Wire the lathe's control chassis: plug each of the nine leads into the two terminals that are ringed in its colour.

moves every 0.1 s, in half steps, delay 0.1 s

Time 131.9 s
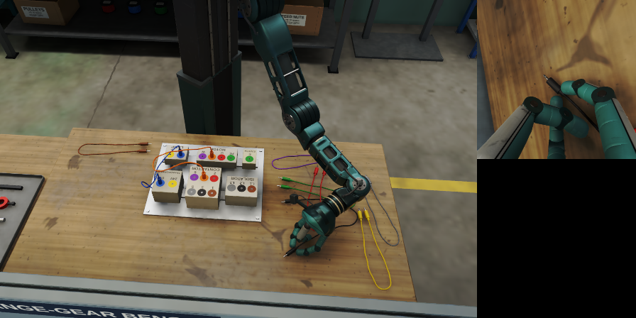C551 R540754372447577464564564542021t500529607i512507652m489507652e546700451

Ri495497497m505498497
Ri496498498m503499498
Rt500500499m503499499
Rt500499498i496498498
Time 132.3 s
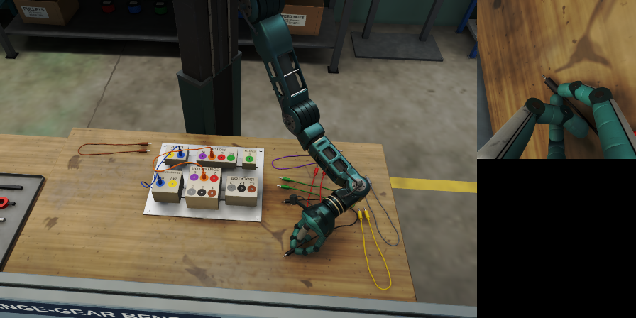C551 R540755372447577464564564543017t500529607i509505650m491505650e546700451

hold
hold
hold
R498504500t500501500i494497497
R498508500t500501501i493496496
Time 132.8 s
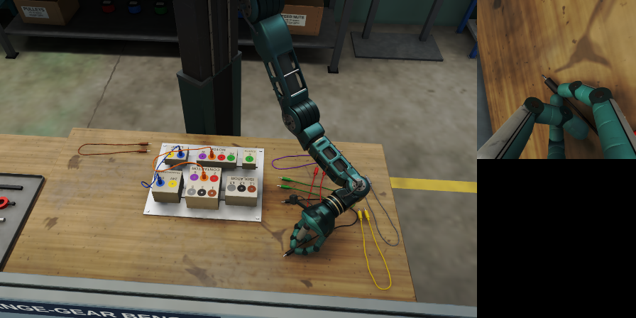C551 R540755372447577464564564543016t500528605i509505650m491505650e546700451

hold
R498506500t500500501i493496496
R498492500
R500478500
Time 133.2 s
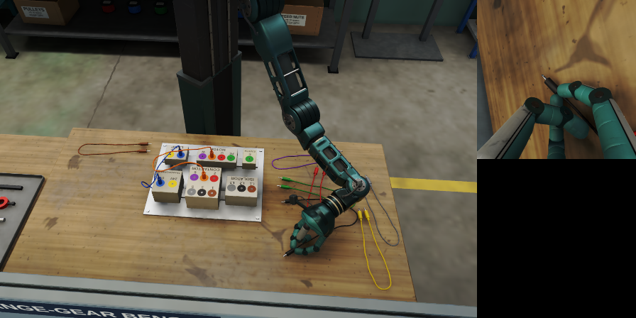C551 R540755372447577464564564542016t500529606i509505649m491505650e546700451

R500464500t500500499
R500462500t500500498i493496496m505497497
R500476500m507496496
R500492500i493496495m508495495
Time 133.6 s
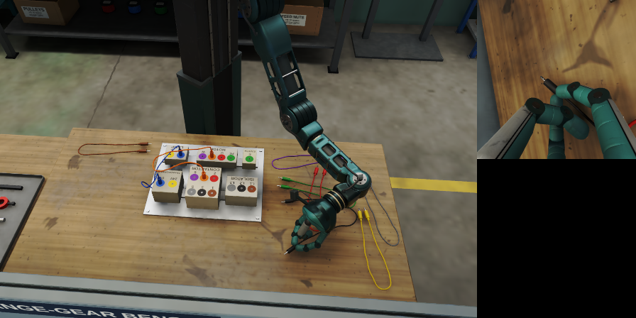C551 R540749372447577464564564543015t500529605i507504649m491505651e545702453

R500500500t500500501
R500500500
hold
hold
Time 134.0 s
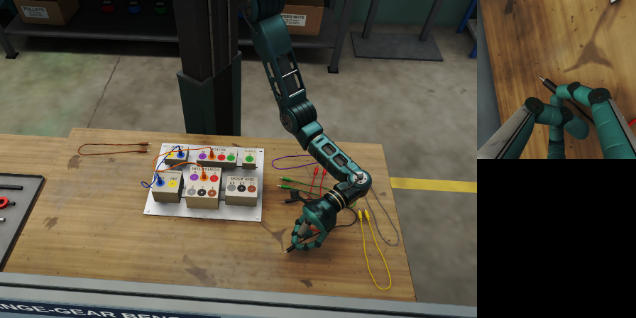C551 R540748372447577464564564543015t500529605i507504648m492505650e544702453

hold
hold
hold
hold
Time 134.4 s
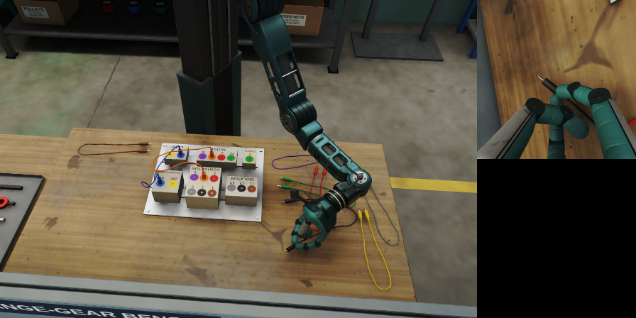C551 R539748372447577464564564543014t500529605i507504648m492505650e544702453

hold
R500514500
R500526500
R500530500
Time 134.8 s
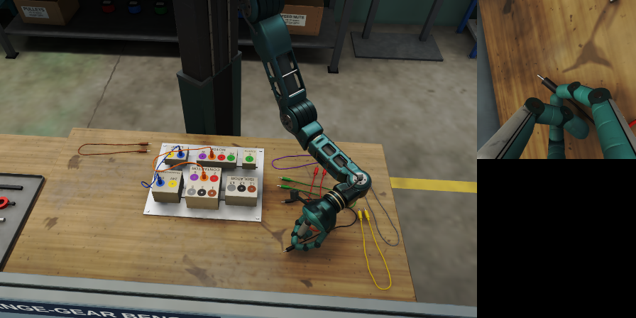C551 R539750372447577464564564543014t500529605i508504649m493504649e545702453

R500526500
hold
R500504500
R500500500
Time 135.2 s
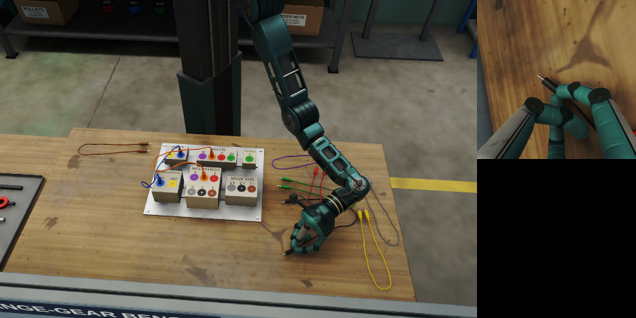C551 R539754372447577464564564543014t500529605i508504649m493504649e546700451

hold
Rt500499501
R500504500i495497497m504498498
R500508500
R500508500
R500508500
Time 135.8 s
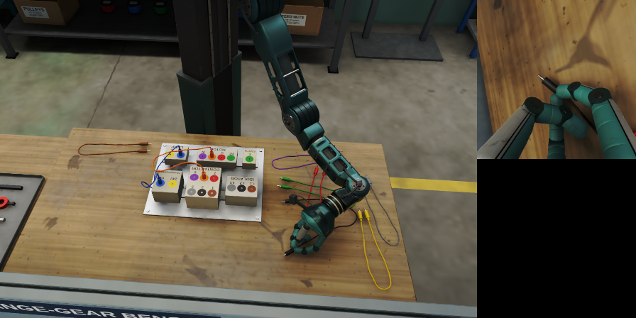C551 R539755372447577464564564543013t500528606i508504649m493504649e546700451

Rt500500499m503498498
hold
hold
hold
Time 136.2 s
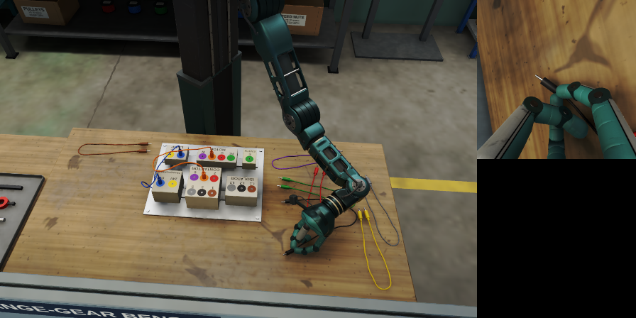C551 R540756372447577464564564542013t500528606i507504648m493504649e546699451

hold
hold
hold
hold
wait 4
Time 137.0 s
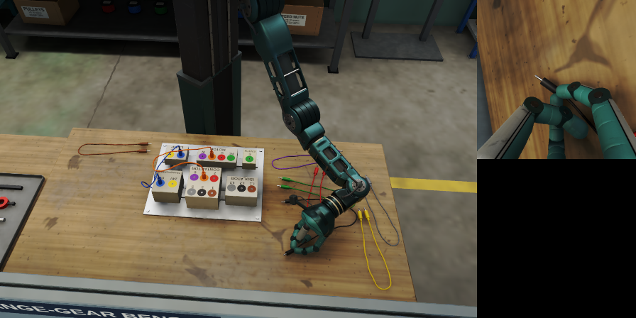C551 R540756372447577464564564542013t500528605i507504648m493504649e546699451

hold
hold
hold
hold
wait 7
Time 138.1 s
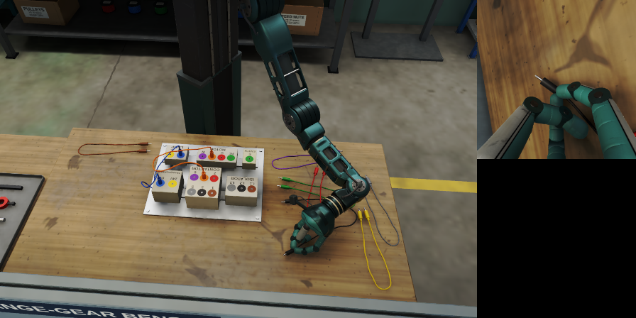C551 R540756372447577464564564542013t500528605i507504648m493504649e546699451

hold
hold
hold
hold
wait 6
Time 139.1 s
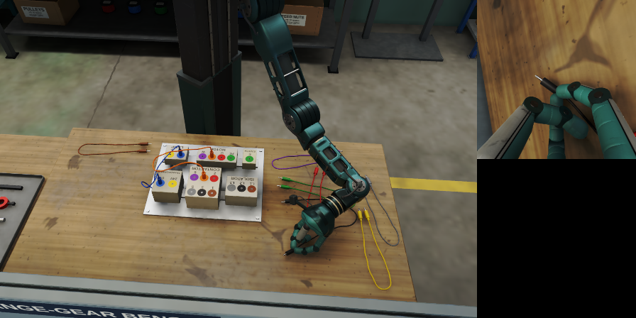C551 R540756372447577464564564542013t500528605i507504648m493504649e546699451

hold
hold
hold
hold
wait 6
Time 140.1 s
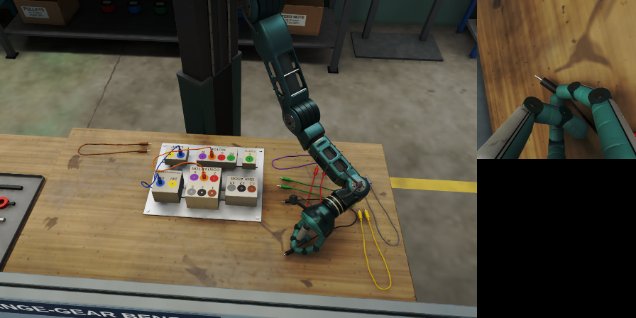C551 R540756372447577464564564542013t500528605i507504648m493504649e546699451

hold
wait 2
R500504500t500500497
R500502500
Rt500500499
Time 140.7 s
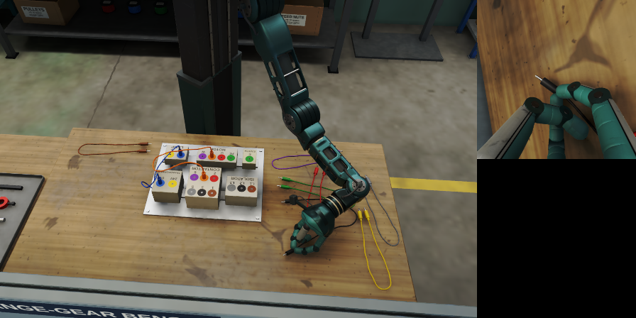C551 R540755372447577464564564542013t500528604i507504648m493504649e546699451

hold
Rt500501501
Rt500501502
Rt500501502i507504500m493504500
Ri506504499m494504499
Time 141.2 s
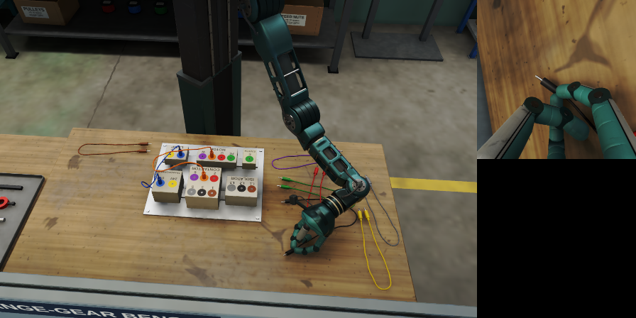C551 R540755372447577464564564543014t500529604i507504648m493504649e546700451

Rt500499498m494504499
Ri508504501m492504501
Ri510506503m490506503
Ri513507505m487507505
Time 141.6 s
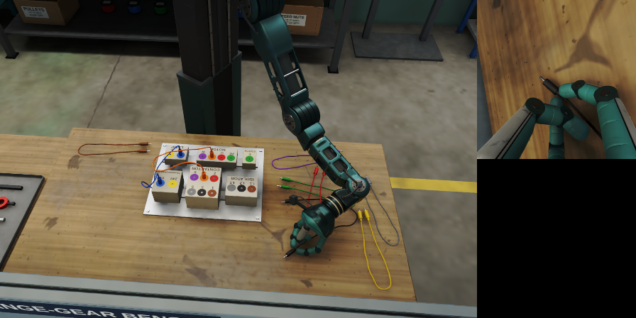C551 R540756372447577464564564543021t500529604i512507646m488507647e546700451

Rm490506505
hold
hold
Rt500501502i498499501m503498501
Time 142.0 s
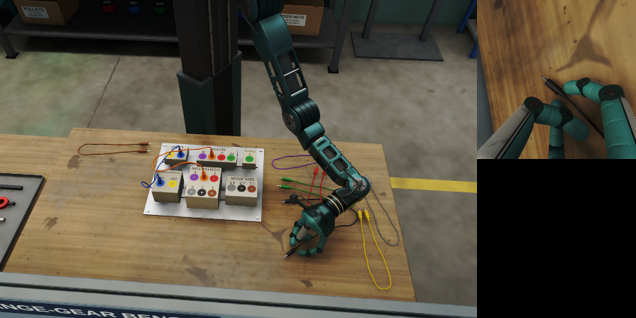C551 R540755372447577464564564542029t500528603i518510648m483510649e546699451

Ri496497501m505497501
Rt500501503i494496501m506496501
Ri494496501m506497501
Ri494496500m506496500
Ri488493492m513493492
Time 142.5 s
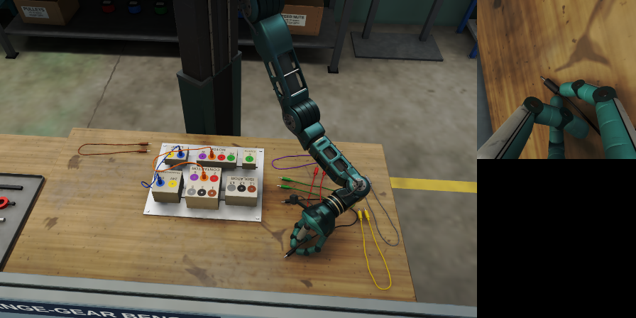C551 R540755372447577464564564543020t500530606i511506649m489506650e546700451

Rm510494492
Rt500499497i491495493m509495493
Ri493496495m507496495
hold
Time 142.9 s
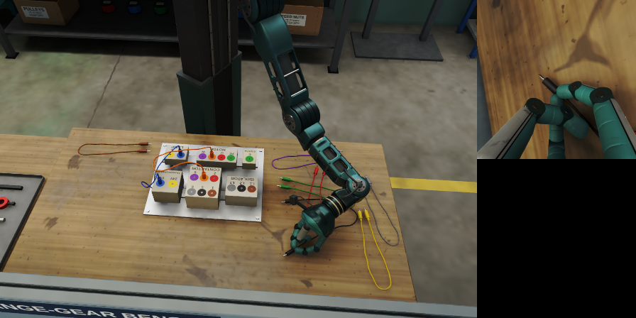C551 R540756372447577464564564543015t500529606i508505647m493504648e546700451

Rt500500499i493496496
Rm507497496
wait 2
R498504500t500501503
hold
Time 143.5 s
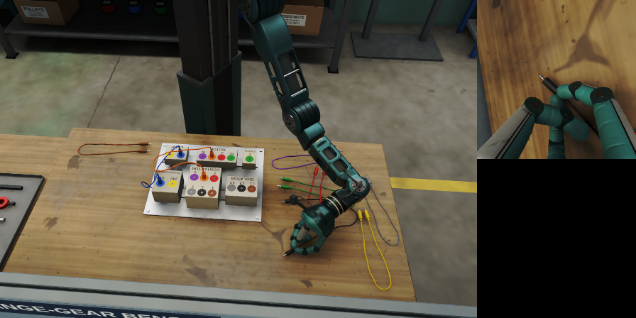C551 R540756372447577464564564543015t500529603i508505647m492504648e546700451

R498506500
R498502500t500499499
R498492500
R500478500
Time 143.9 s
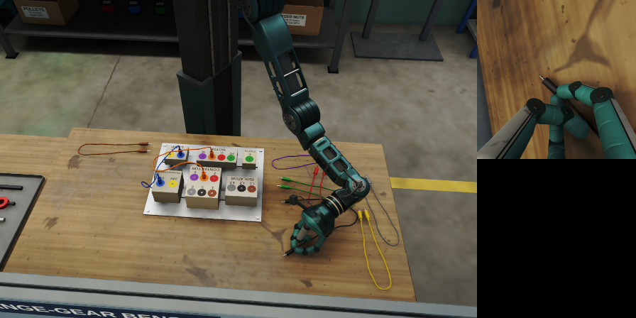C551 R540756372447577464564564543015t500530606i508505647m492504648e546699451

R500464500
R500462500
R500476500
R500492500
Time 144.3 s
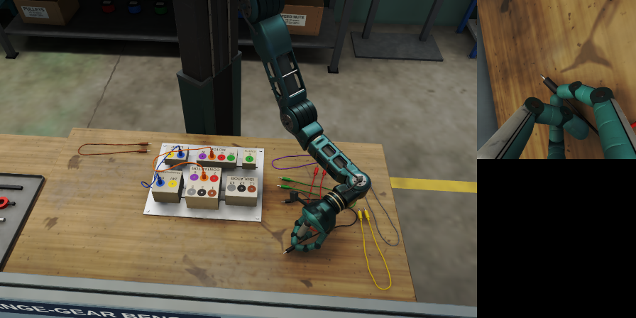C551 R539750372447577464564564543015t500529605i508505648m493504648e545702453

hold
hold
R500490500
R502476502
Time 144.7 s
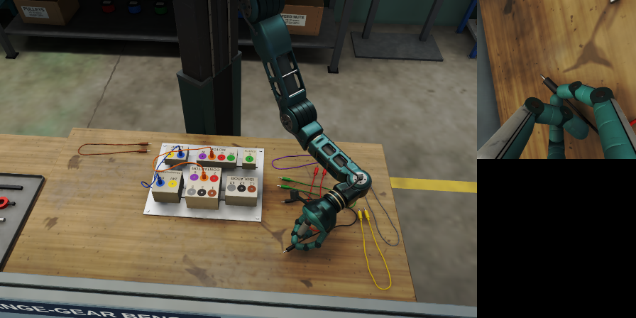C551 R539749372447577464564564543015t500529605i508505648m493504648e544702453

R513462509
R525454516
R534448522
R536446524
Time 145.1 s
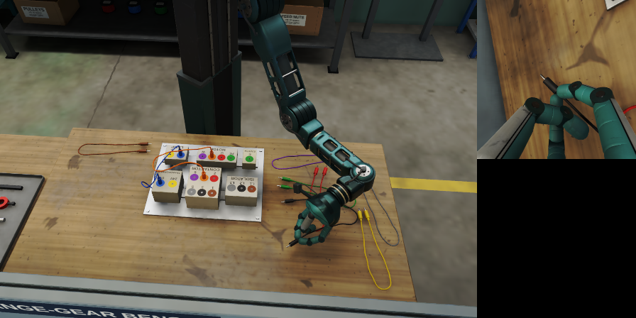C551 R542742373447577464564564543015t500529605i508505648m493504648e545703455

R538446525
R538446525
R538446525
R538446525
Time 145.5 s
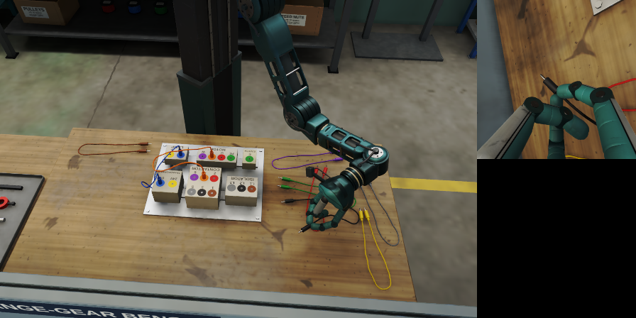C551 R550730379447577464564564543015t500529605i508505648m493504648e548702457

R540448527
R540448527500500502500
R540448525
R540448525500498502500
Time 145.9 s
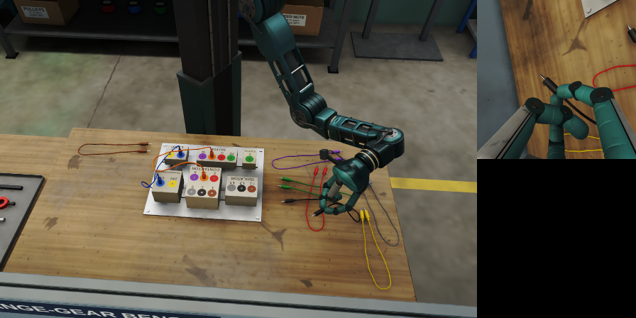C551 R558719385447577464564564543015t500529605i508505648m493504648e553700458

R538448525498498500500
R536446526498496502500
R536444526498496502500
R536444526496494502500
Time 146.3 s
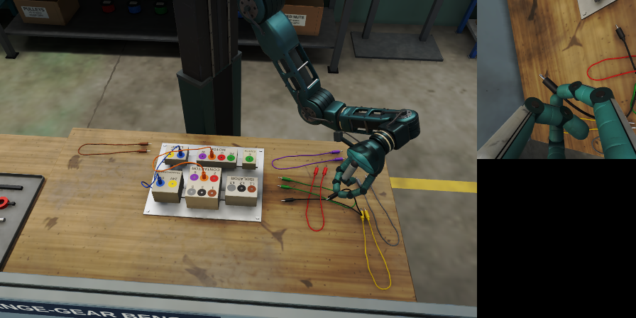C551 R566708390447576462562565543015t500529605i508505648m493504648e559697459

R534444524496494504500
R534444524496494504500
R532440524496494504500
R530440522
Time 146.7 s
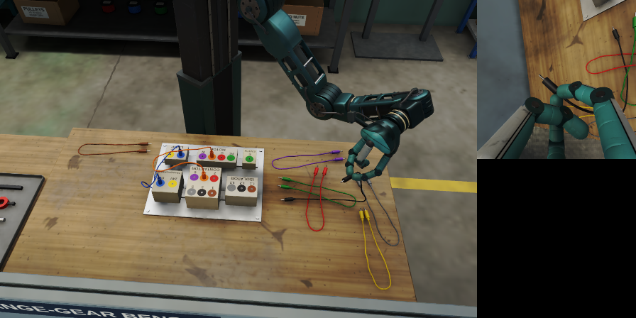C551 R573696395447574458559568544015t500529605i508505648m493504648e565694461

R525438520496496502500
R523438518496496504500
R521436517496496504500
R519434515496498502500
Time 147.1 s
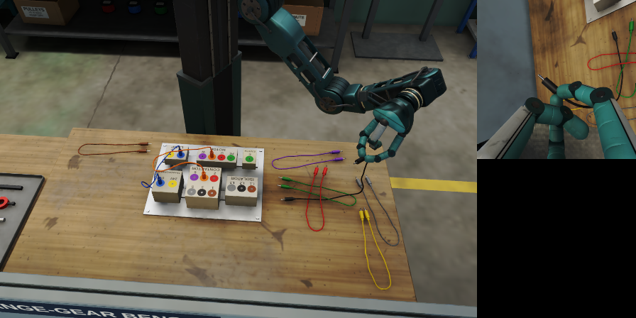C551 R579683400447571454556570544014t500529605i508505647m493504648e571689462

R513432513492500499500
R509432511487504493500
R507430510483506489500
R503430510483508487500
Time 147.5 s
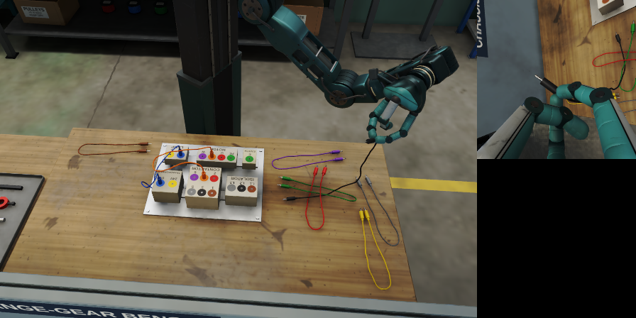C551 R582669402448569451557572540014t500529605i508505647m493504648e577683462

R501434508481510487500
R501440508481510487500
R498454506485508489500
R496468504489506493500
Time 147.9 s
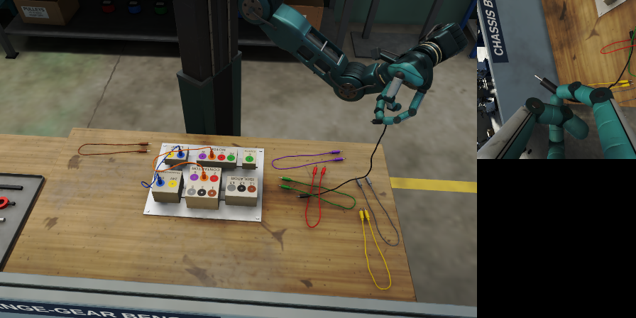C551 R583655404451567445566570527014t500529605i508505647m493504648e582676461

R496484500
R500494500498502498500
R500500500
hold
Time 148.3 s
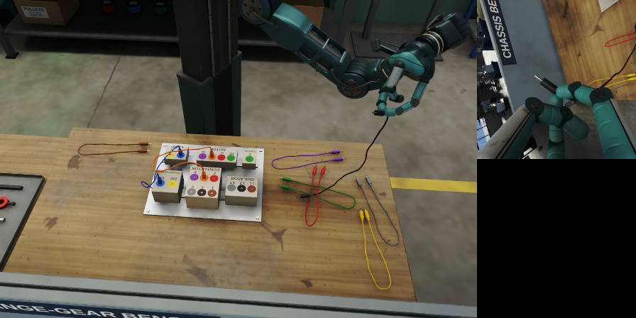C551 R582651405452566443569569522014t500529605i508505647m493504648e583674461

hold
hold
hold
hold
